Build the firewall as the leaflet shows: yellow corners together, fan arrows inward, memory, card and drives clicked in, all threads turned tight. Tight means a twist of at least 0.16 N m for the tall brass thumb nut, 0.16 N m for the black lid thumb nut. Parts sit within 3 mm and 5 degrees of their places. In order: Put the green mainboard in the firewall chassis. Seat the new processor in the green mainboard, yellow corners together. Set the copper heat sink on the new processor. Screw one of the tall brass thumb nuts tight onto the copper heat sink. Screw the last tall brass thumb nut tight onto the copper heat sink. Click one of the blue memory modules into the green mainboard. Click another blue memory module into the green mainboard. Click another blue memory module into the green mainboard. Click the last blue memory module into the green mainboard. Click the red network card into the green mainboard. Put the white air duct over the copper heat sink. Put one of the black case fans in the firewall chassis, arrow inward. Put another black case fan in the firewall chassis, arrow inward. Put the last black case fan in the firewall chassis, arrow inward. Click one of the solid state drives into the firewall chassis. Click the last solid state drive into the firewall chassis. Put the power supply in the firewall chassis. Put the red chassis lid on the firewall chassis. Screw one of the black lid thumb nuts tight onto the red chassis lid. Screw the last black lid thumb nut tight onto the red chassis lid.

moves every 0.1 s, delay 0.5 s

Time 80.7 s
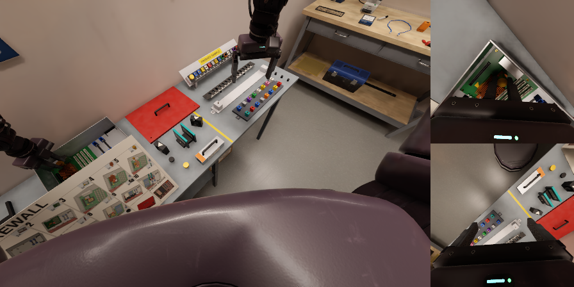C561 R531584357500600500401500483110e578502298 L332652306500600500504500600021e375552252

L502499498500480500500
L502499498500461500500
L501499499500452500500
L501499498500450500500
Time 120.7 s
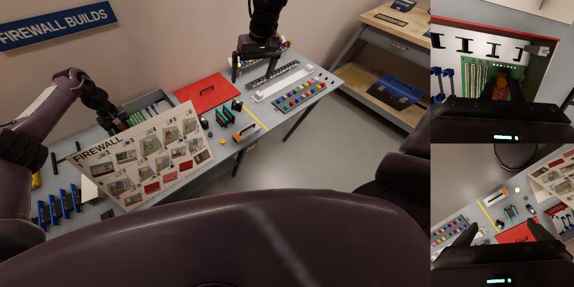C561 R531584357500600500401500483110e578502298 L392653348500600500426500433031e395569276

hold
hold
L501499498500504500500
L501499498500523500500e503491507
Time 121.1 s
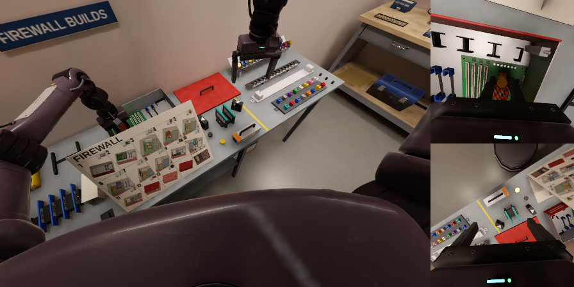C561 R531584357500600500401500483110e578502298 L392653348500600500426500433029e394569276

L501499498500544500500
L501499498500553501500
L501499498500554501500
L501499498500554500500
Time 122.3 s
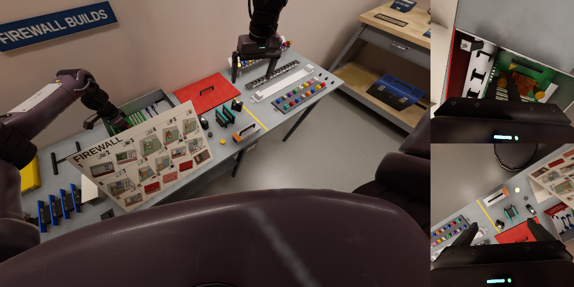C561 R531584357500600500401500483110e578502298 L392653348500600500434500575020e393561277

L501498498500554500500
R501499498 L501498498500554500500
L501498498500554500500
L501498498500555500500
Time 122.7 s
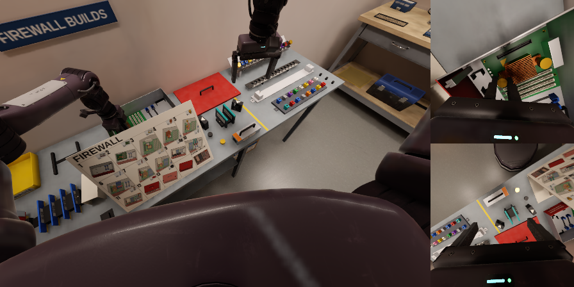C561 R531584357500600500401500483110e578502298 L392653348500600500510500599020e394556278

L501498498500555500500
L501498498500554500500
L501498498500554500500e506497506
L501498498500554500500e505501504
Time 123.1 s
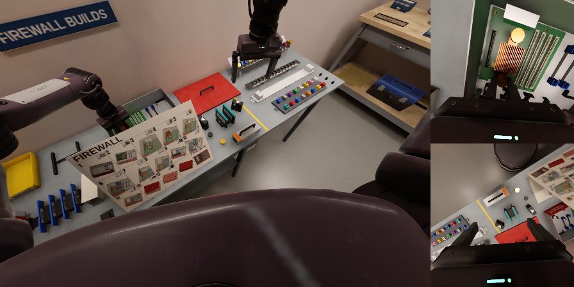C561 R531584357500600500401500483110e578502298 L392653348500600500580500560020e394552279

L501498498500554500500e504502505
L501498498500555500500e504504504
L501498498500555500500
L501498498500554500500
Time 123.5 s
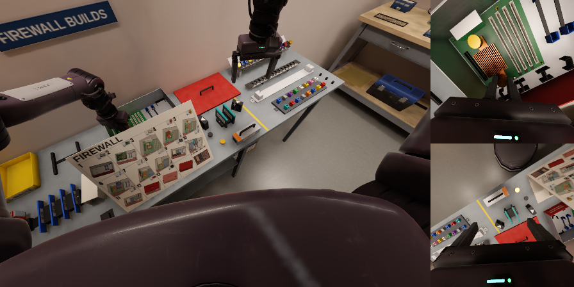C561 R531584357500600500401500483110e578502298 L392653348500600500598500482020e395549280

L501498498500550500500
L501498498500532500500
hold
L500498498500502500500
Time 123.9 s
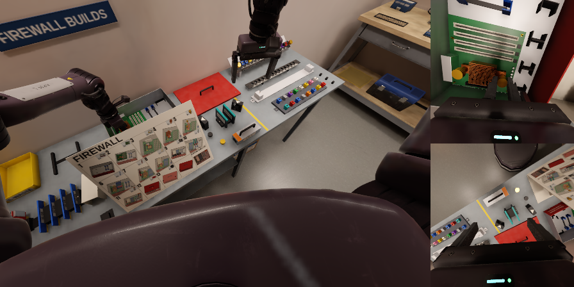C561 R531584357500600500401500483110e579502298 L392653348500600500553500415020e395548280

hold
hold
L501498498500499500511
hold
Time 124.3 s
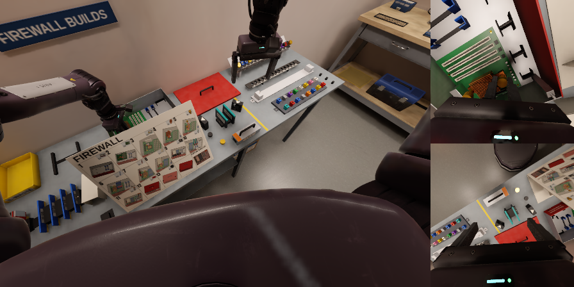C561 R531585357500600500401500483110e578502298 L392653348500600500507500400020e396546281

hold
hold
hold
hold
L500499499500497500500
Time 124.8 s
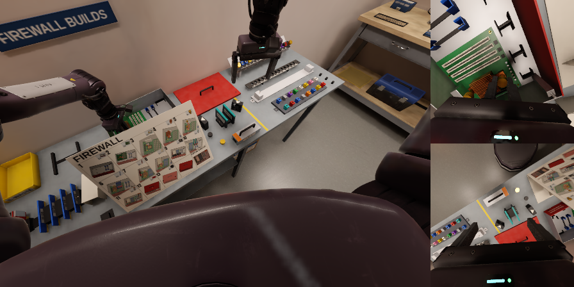C561 R531585357500600500401500483110e578502298 L392653348500600500507500400020e396546281

L500499499500477500500
L501499499500456500500
L501500498500448501500
L501499498500446501500
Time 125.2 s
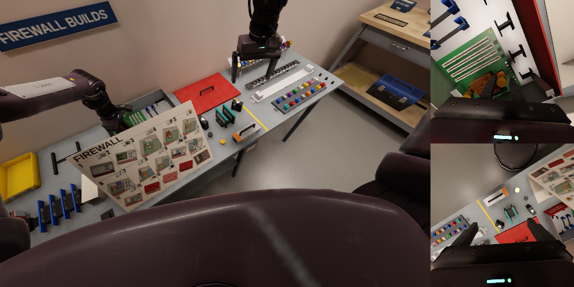C561 R531584357500600500401500483110e578502298 L392653348500600500507500400031e396546281

L501499498500446500500
L500499498501446500500
L501499498501446500500
L501499499500445500500
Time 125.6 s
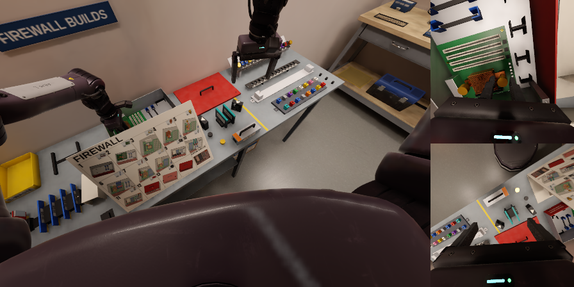C561 R531585357500600500401500483110e578502298 L391653348500600500549500413031e395549281

L501499499500445500500
L501499499500446500500
L501499498500446500500
L501499498500446500500
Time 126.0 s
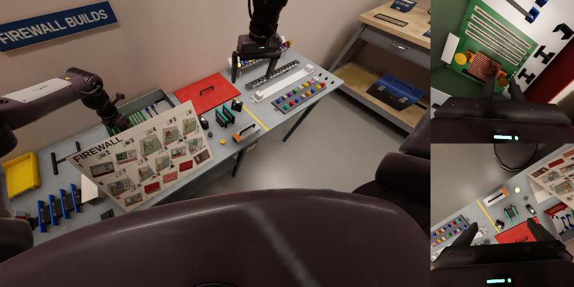C561 R531585357500600500401500483110e578502298 L391653348500600500597500477031e393554279

L501499498500446500500
L501499498500445500500
L501499498500445500500
L501499499500446500500
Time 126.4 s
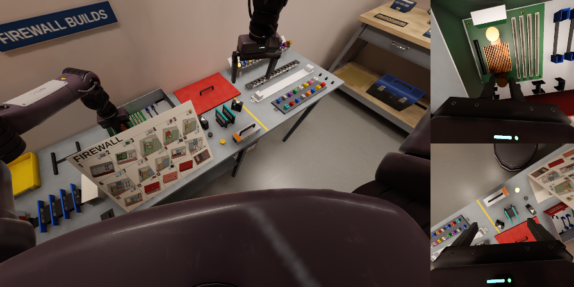C561 R531584357500600500401500483110e578502298 L391653348500600500583500556031e394558278

L502499498500446500500
L502499498500446500500e504503502
L501499498500446500500
L501498499500445500500
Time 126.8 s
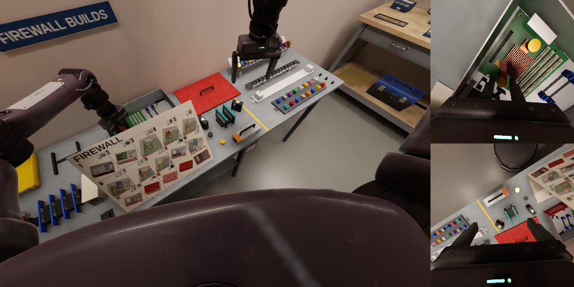C561 R531584357500600500401500483110e578502298 L391653348500600500514500599031e394562277

L501499498500445500500
L501500498500446500500
L501499498500446500500
L501499498500446500500
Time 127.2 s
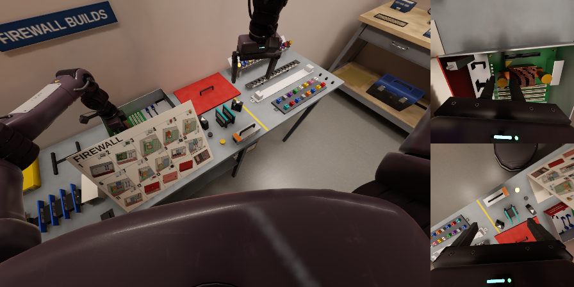C561 R531584357500600500401500483110e578502298 L391653348500600500437500578031e394564277

L501499499500446500500
L502499498500449500500
L502498498500468500500
L501499498
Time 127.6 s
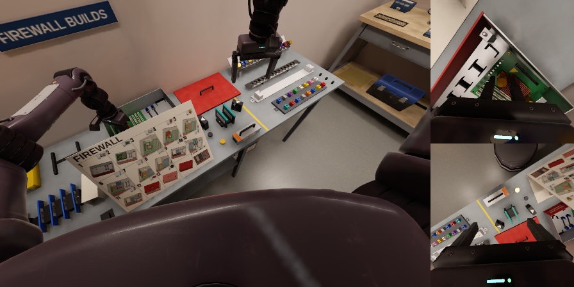C561 R531584357500600500401500483110e578502298 L391653348500600500400500506031e394567276

hold
L501499499501500500479
hold
hold
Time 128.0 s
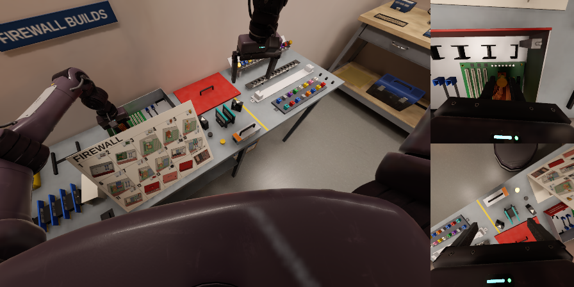C561 R531584357500600500401500483110e578502298 L391653348500600500423500436031e395570276

hold
hold
hold
L501498498500504500500
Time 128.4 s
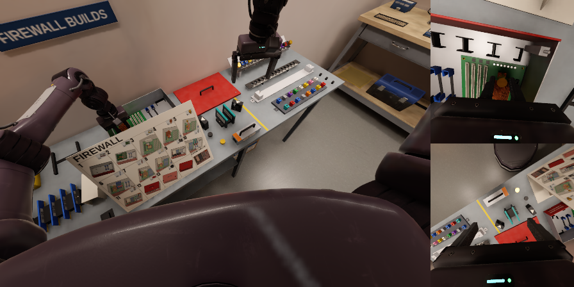C561 R531584357500600500401500483110e578502298 L391653348500600500426500433031e395570276

L501498498500523501500e502490507
L501498498500543501500
L501498498500553501500
L501498498500554501500
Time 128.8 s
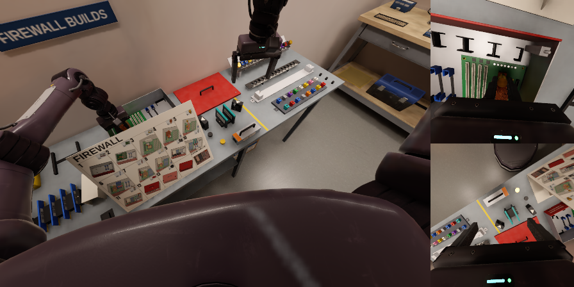C561 R531584357500600500401500483110e578502298 L391653348500600500426500433021e395570276

L501498498500554501500
L501498498500555501500
L500498498500555501500
L500498498500554501500
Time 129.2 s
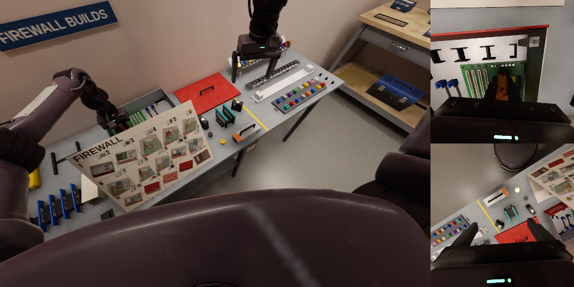C561 R531584357500600500401500483110e578502298 L392653348500600500404500471021e394566276

L500498498500554501500e504489506
L500498498500555501500e504484508
L500498498500555501500
L500498498500554501500
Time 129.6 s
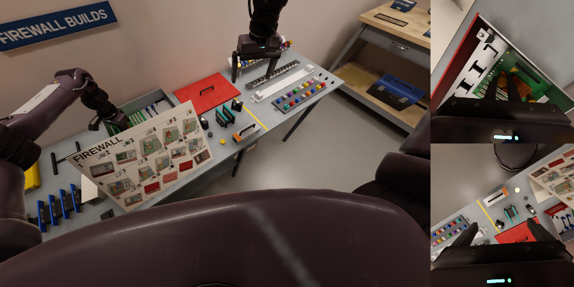C561 R531584357500600500401500483110e578502298 L392653348501600500414500551021e394564277

L500498498501554501500
L500498499501555500500
L500498499500555500500
L500498499500554500500
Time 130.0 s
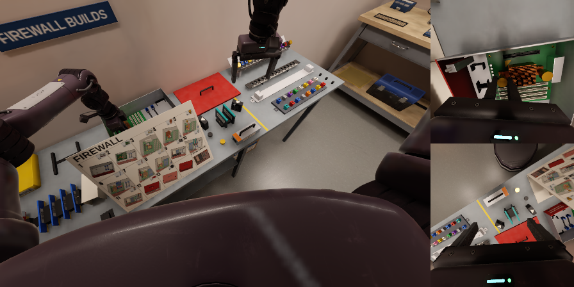C561 R531584357500600500401500483110e578502298 L392653348500600500480500598021e394558278

L500498499500554500500
L500498499500554500500
L500498499501555500500
L500498499501555500500
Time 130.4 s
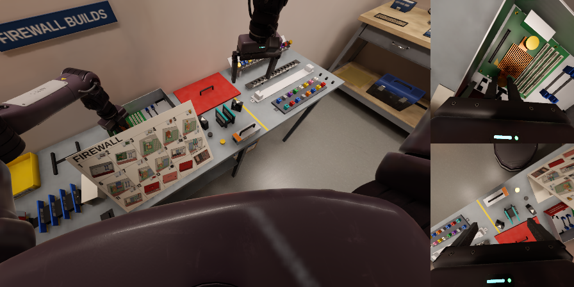C561 R531584357500600500401500483110e578502298 L392653348500600500549500587021e394556278

L501498499500554500500
L501498499500554500500e507497505
L501498499500555500500e505502504
L501498499500554500500
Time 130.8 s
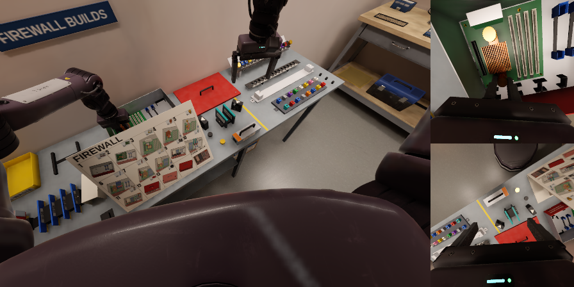C561 R531584357500600500401500483110e578502298 L391653348500600500599500513021e394551280

L501498499500554500500
L501498498500551500500
L501498498500532500500
L501498498500511500500
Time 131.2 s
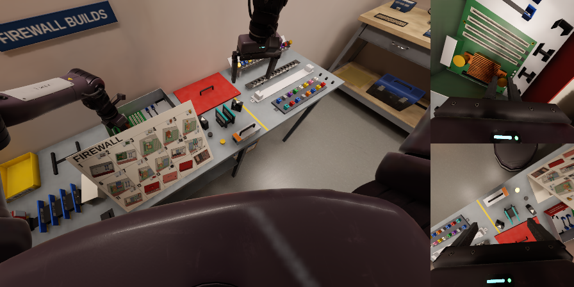C561 R531584357500600500401500483110e578502298 L392653348500600500576500435021e395549280

hold
hold
hold
hold
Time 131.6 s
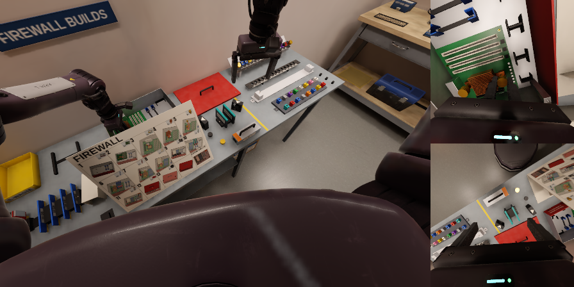C561 R531584357500600500401500483110e578502298 L391653348500600500511500401021e396546281

L501497498
hold
hold
L502497498500500500510
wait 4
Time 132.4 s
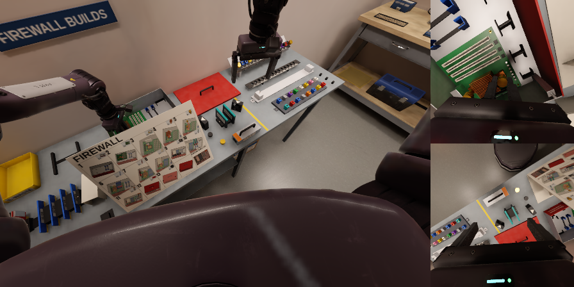C561 R531584357500600500401500483110e579502298 L392653348500600500507500400021e396545281

hold
L500500499500488500500
L500500499500466500500
L500499498500451500500
L501499497500446500500
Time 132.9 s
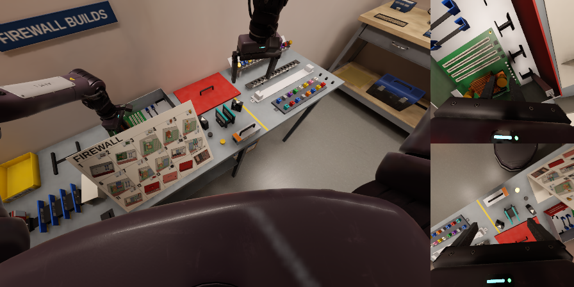C561 R531584357500600500401500483110e578502298 L392652348500600500507500400031e396545281

L501499498500445500500
L501499498500445500500
L501499499500446500500
L501499499500446501500
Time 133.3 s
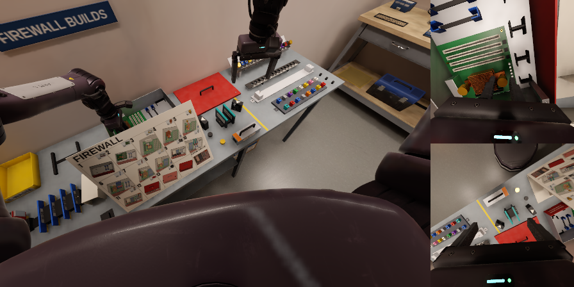C561 R531584357500600500401500483110e578502298 L392653348500600500549500413031e395548280

L501499498500446501500
L501499498500446500500
L500499498501446500500
L501499498500445500500
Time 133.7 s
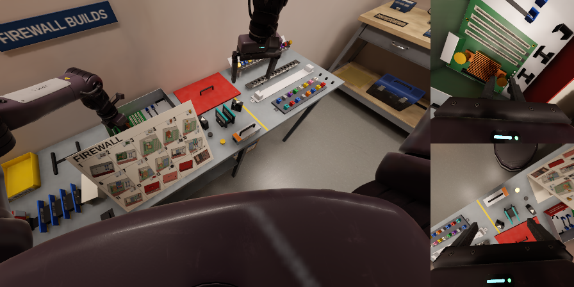C561 R531584357500600500401500483110e578502298 L392652348500600500597500477031e394553279

L501499498500445500500
L501499499500446500500
L501499499500446500500e505503503
L502499498500446500500
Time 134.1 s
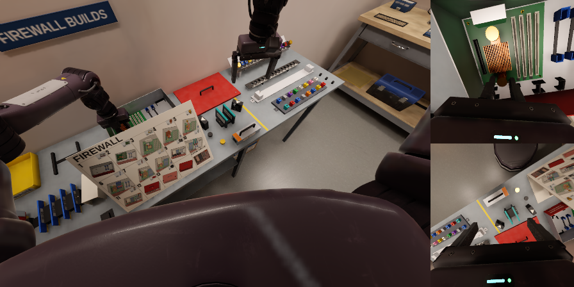C561 R531584357500600500401500483110e578502298 L391652348500600500583500556031e393557278

L501498499500445500500e505500504
L501499498500445500500
L501498499501446501500e503500503
L501499498500446500500
